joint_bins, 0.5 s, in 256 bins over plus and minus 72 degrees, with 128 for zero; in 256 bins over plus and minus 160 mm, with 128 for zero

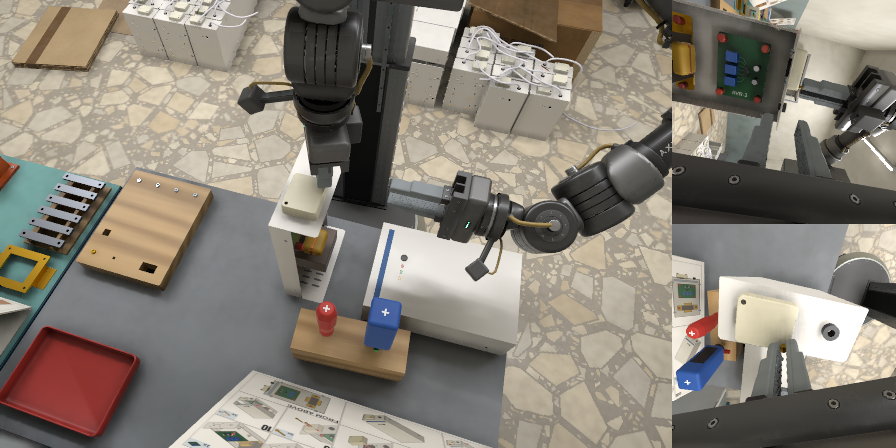R joints 112 -5 -110 91 -68 21 75, 488 22 295, 2 -2 -100, -93 -36 -1, 8. L joints 69 52 -108 100 13 45 -27, 472 129 260, -6 -100 0, 0 0 100, 26. Torso joints 881. Base. Camera 849 121 794, -50 -11 -86, -22 98 0

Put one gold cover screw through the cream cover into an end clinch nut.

129 128 129 128 128 128 129 48 128 128 128 128 128 128 128 60 128 128 128 128
